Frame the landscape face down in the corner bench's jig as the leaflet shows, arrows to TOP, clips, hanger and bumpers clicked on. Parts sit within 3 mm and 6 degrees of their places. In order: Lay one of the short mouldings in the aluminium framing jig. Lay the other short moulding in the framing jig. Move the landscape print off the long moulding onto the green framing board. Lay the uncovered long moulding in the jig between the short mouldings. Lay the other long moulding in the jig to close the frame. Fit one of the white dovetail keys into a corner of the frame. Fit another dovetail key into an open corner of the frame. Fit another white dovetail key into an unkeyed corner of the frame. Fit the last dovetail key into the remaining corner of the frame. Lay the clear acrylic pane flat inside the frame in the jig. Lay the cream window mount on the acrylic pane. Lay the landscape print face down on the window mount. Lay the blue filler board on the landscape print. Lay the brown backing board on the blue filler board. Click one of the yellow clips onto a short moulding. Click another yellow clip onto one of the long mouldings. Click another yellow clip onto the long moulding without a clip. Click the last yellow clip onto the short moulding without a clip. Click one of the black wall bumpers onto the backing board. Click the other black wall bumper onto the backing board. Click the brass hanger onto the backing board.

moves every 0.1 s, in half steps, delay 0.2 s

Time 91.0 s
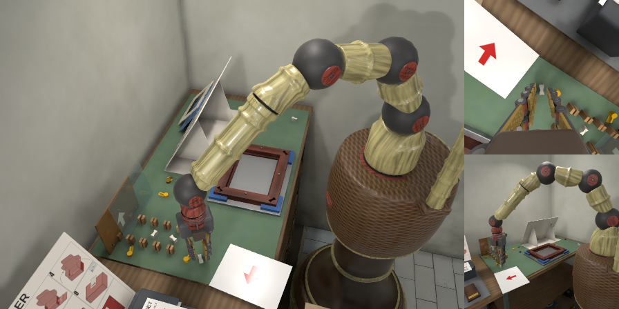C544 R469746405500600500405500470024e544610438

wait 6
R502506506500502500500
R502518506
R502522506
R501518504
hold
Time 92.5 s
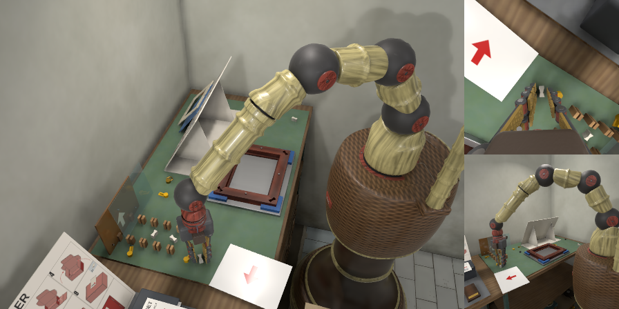C544 R468750405500600500404500470024e543613438

Re499516498
R503498503
hold
hold
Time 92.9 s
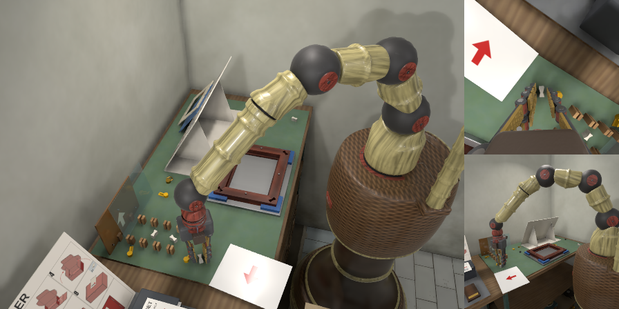C544 R468750405500600500404500470022e544614438

hold
hold
hold
hold
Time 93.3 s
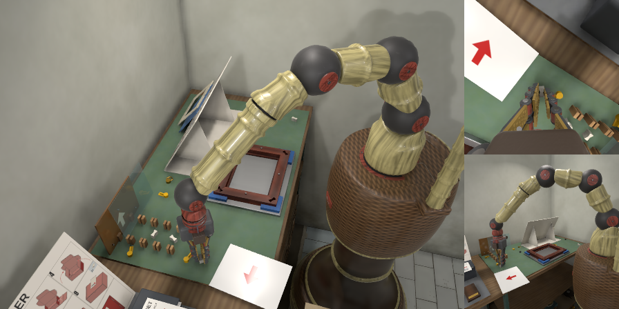C544 R469750405500600500404500470011e544614438

hold
hold
R505480513
R507466530499498498500
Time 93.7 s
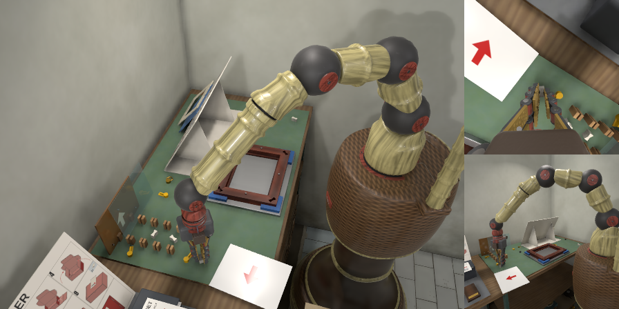C544 R468750405500600500404500470010e544614438

R512460562499494496500
R520470591499490492500
R523474611500490489500
R525474614502490489500
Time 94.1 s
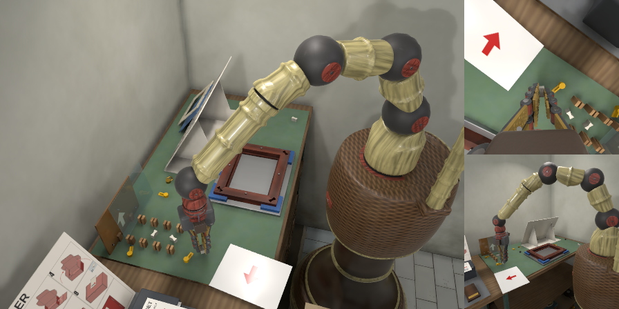C544 R471744416503600499406502467010e546608445

R525472614502490489500
R525472614500488489500
R525472616500488489500
R525474616500488489500
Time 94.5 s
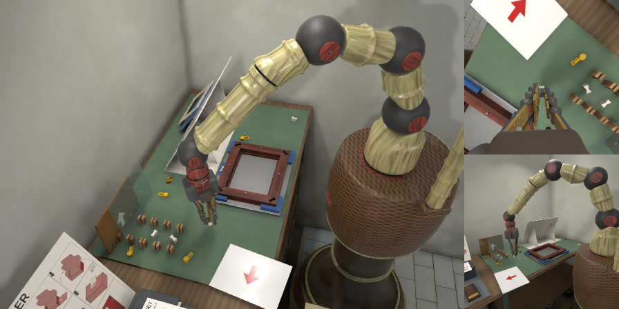C544 R475739438510600500409509460010e548603456

R522472613502490489500
R521476605500490489500
R517490581502492493500
R514506557502494495500
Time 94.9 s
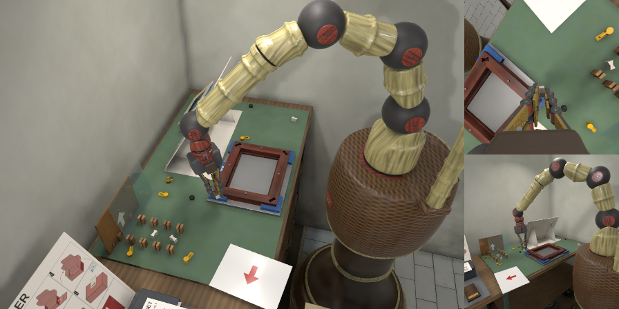C544 R480735460517599500413515454010e549599467

R508520529
R503522509
R500514500500500500500
hold
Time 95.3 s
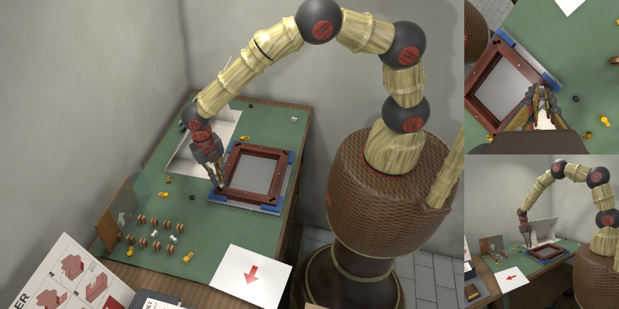C544 R481738468519598501414517451010e548601470

hold
hold
hold
hold
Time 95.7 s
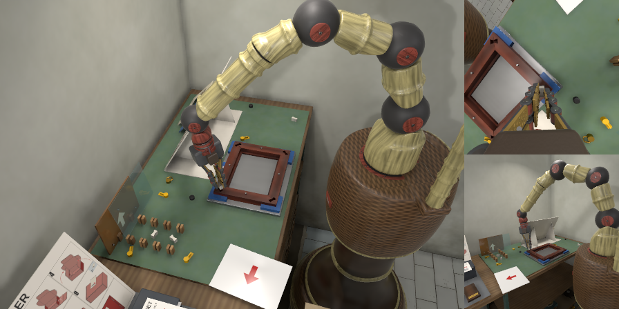C544 R481739467519598501414517451010e548601470

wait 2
R503506501
R503514501499500498500
R501516502
hold
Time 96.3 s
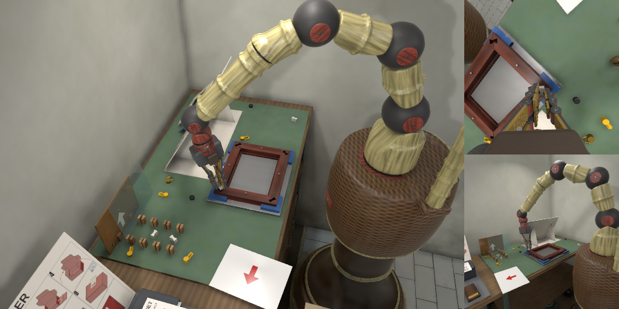C544 R481740467520598501414518451010e547602470

R499500503
R499500503
R501500502499500509500
R504500501498502518500
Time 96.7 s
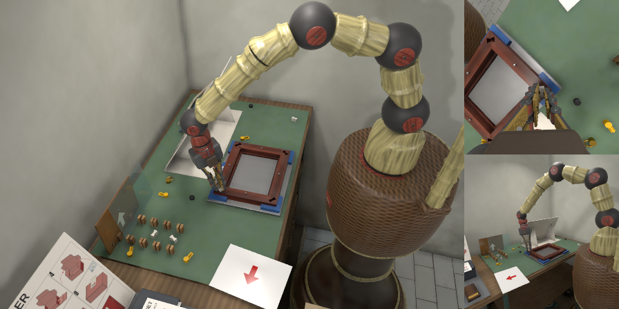C544 R480742467520598501415518451010e545603470

R509498501499502522500
R509496501499500520500
R506500500500500517500
R504500501499500515500
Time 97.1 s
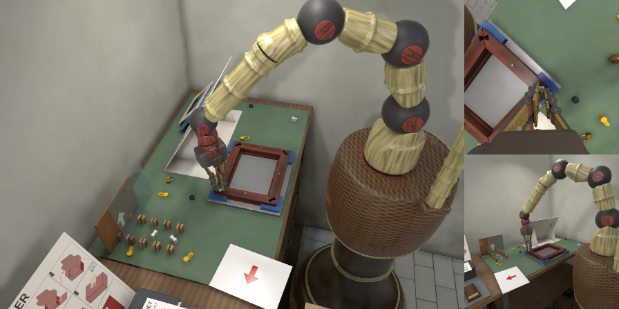C544 R481742467508600500413507452010e552599470

R503498501
hold
hold
hold
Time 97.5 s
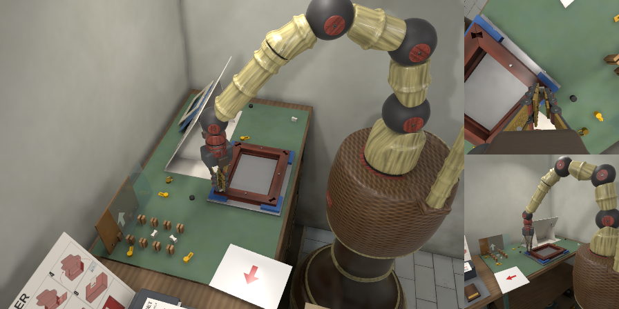C544 R482742467501600500412501452010e555598470

hold
R503498501
R503500501500500500510
R503500501500500500509
hold
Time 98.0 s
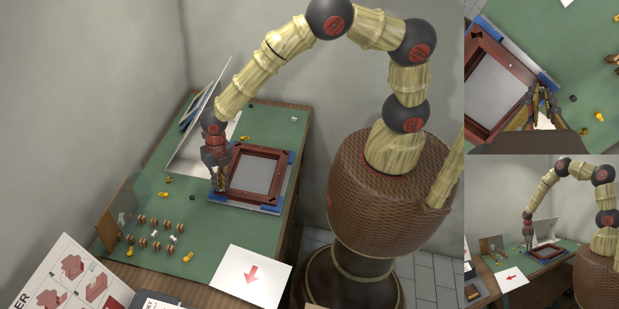C544 R482743467501600500412501452010e554598470

hold
hold
hold
hold
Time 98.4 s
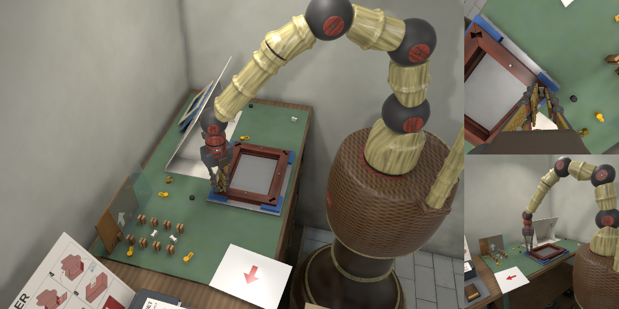C544 R482743467501600500412501452019e554598470

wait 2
R497476499500502500505
R491458493500506500500
R464460473501518502500
R442482451500532500500
R417498435500544500500
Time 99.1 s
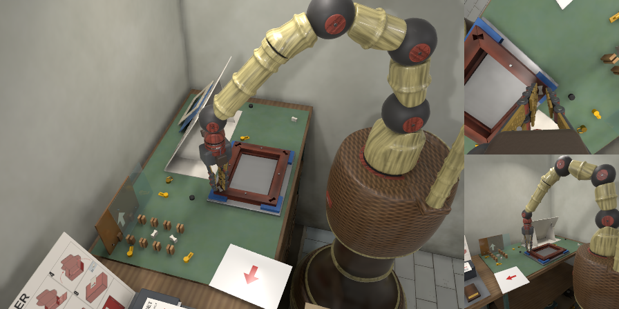C544 R480738466501600500411501454020e555596469

R405504426500550500500
R404504424499552503500
R406500424499552503500
R407498425499552503500
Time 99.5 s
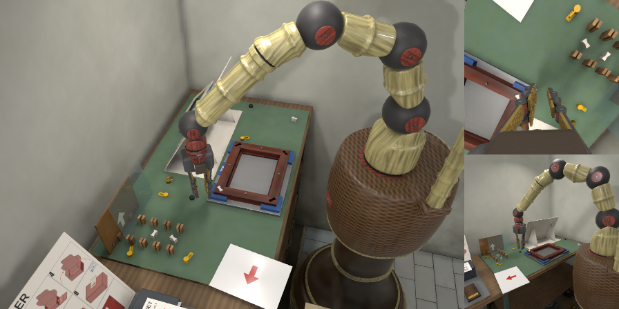C544 R463738453502600500401502483024e543605462

R407500425499550503500
R407504427499550503500
R413504432499546504500
R432510448499536503500
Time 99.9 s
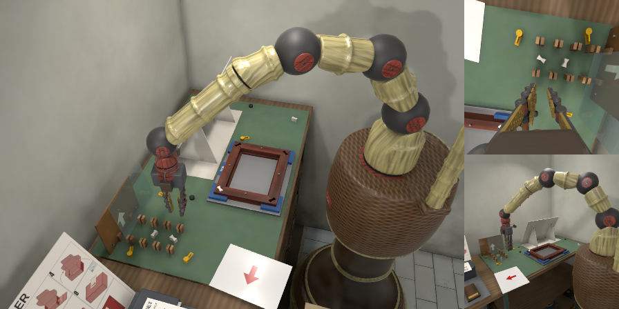C544 R444739437501600500402501519024e531618454

R455518465499526503500
R480524486499514503500
R495522498
R503512503
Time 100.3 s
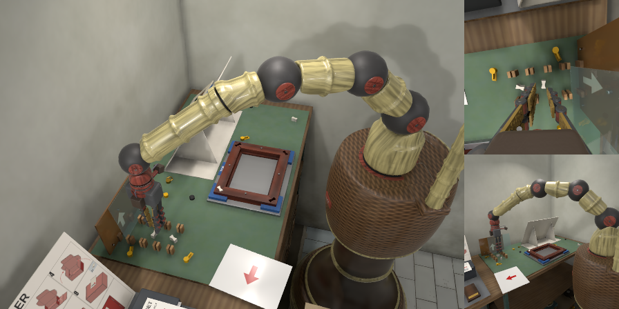C544 R431743427501600501409501541024e524629449

hold
hold
hold
hold
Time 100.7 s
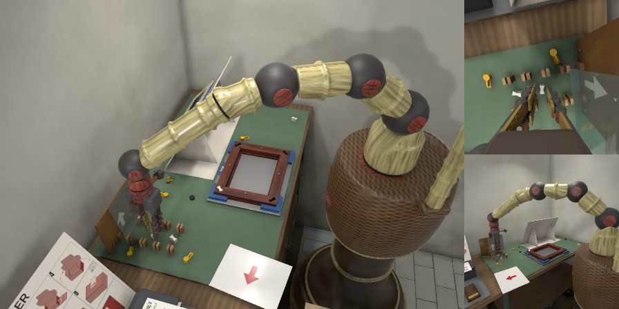C544 R431745427500600500409500542024e524630449

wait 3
R501508504
R502518506
R502524506
R501518504
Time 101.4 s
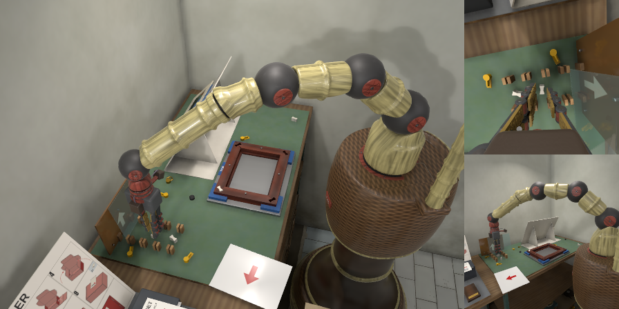C544 R431747427500600500409500542024e524632449

hold
hold
hold
R503496503500500500476
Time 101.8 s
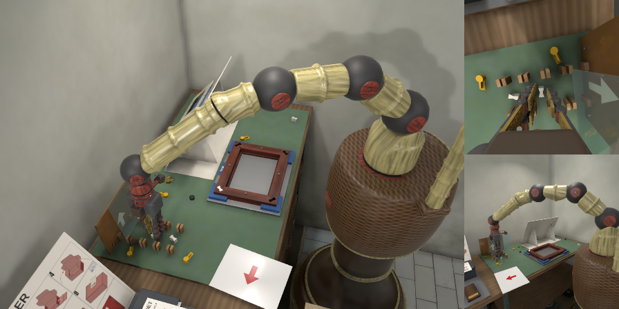C544 R430750428500600500409500542024e523633449

hold
hold
R503496501
R503496501
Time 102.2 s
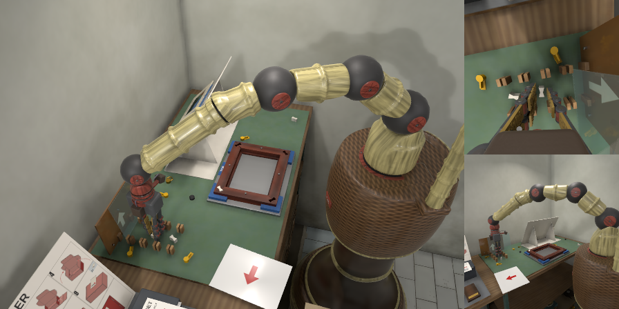C544 R430750428500600500409500542024e523633449

hold
hold
hold
hold
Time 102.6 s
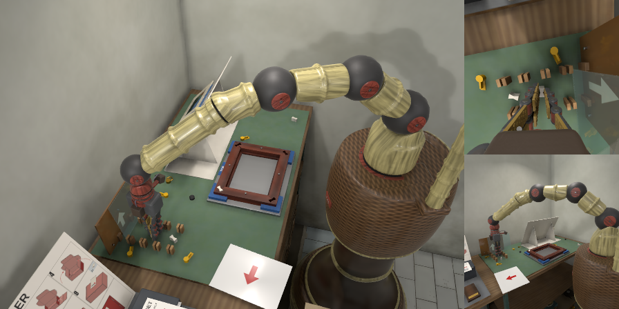C544 R430750428500600500409500542011e523633449

hold
hold
hold
R498472501
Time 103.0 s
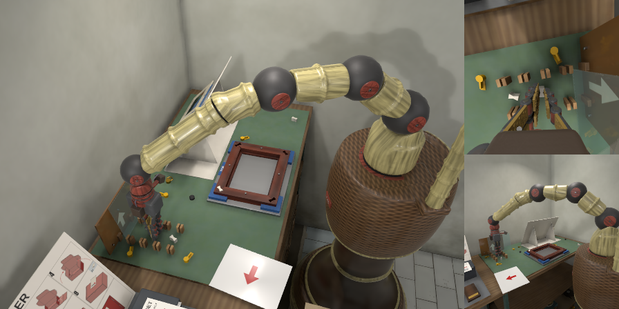C544 R430750428500600500409500542010e523633449

R492446501
R478412497498502501500
R470396498498504501500
R463380497498506501500
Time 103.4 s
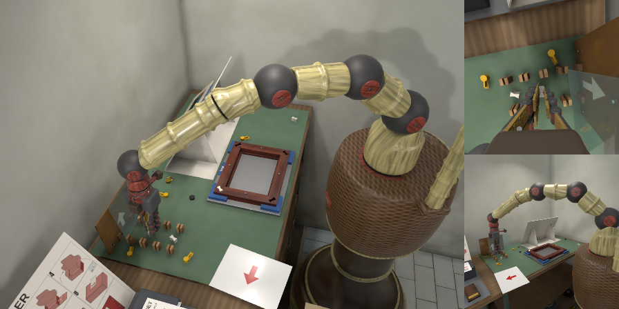C544 R428742427500600500409500542010e524630449

R470380498497508499500
R505388507495514498500
R544402520495520498500
R581432530493522498500
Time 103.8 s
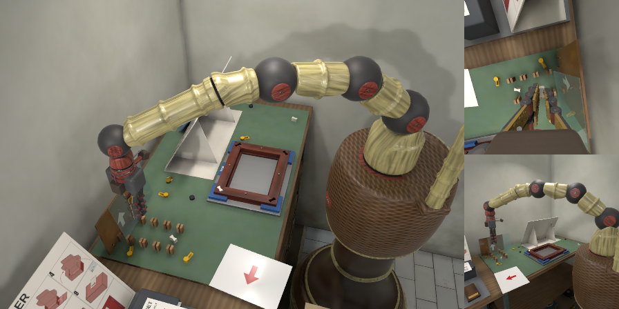C544 R423719427500600498412501548010e524625451

R602464533493520498500
R613490535492520496500
R616498537494522496500
R618500538494522496500
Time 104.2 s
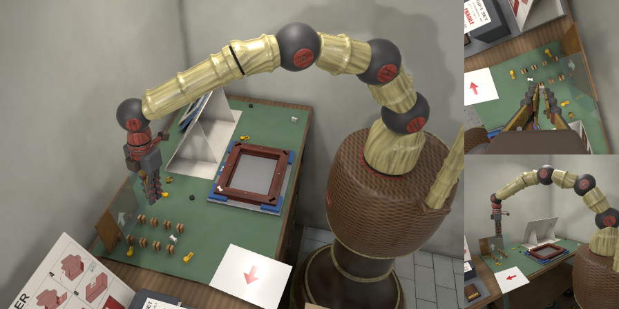C544 R441710433499600493420504560010e539604456

R623502538494522496500
R623506538494522496500
R624512536493520494500
R621522535493518494500
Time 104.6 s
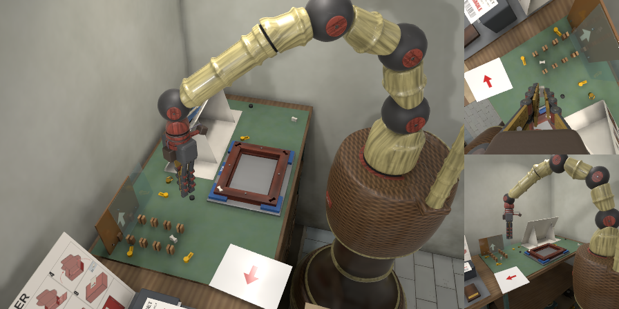C544 R465711440499599489430508571010e556590462

R619528533494516496500
R617536534497514497500
R616540532497512497500
R614544533496512495500
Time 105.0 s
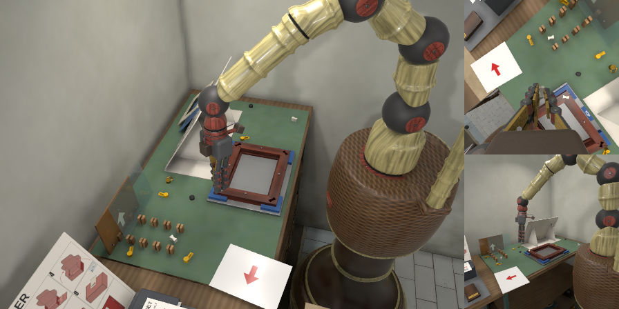C544 R489717446500599485439512579010e571583466

R613546531496512495500
R611546530497512497500
R609546530497510497500
R591544527497510497500
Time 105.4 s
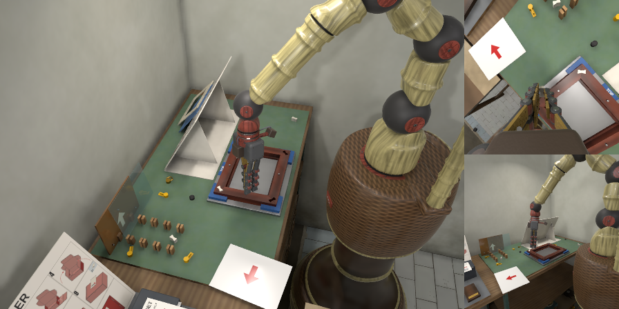C544 R511727452500598482447515583010e582581469

R564542519
R536538510499504498500
R512530504
R503520501
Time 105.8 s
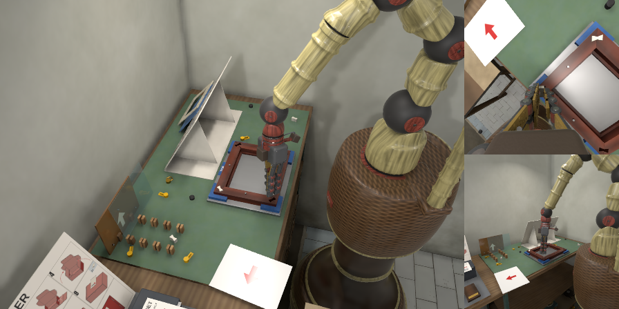C544 R525736455501598481451517585010e585582471

R501506502
hold
hold
hold
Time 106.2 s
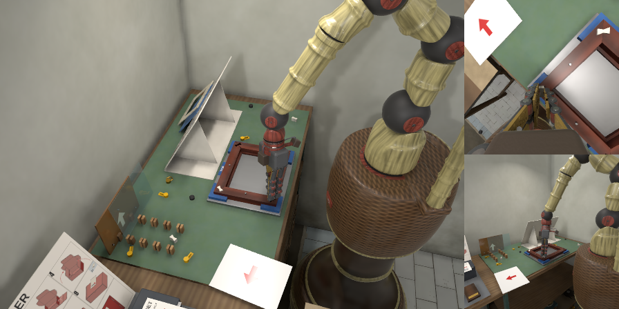C544 R525739455501598481451517586010e583584471

hold
hold
hold
hold
